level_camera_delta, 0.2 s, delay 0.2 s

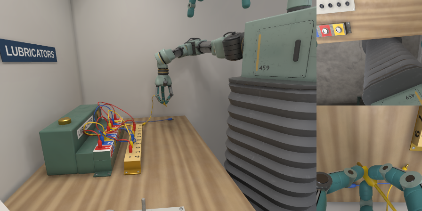R 22 215 1003, -2 100 5, -91 -4 42, 11, tips 0 -17 147, 11 0 144, -12 2 144. L 136 -135 491, 0 100 0, -48 0 88, 142, tips 0 82 147, 71 -41 147, -71 -41 147. Base. Camera 384, -1 23 97, 100 3 0

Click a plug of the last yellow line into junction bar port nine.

R403525461523514545489t500502499i482498490m518496490 L499501500 B500500500
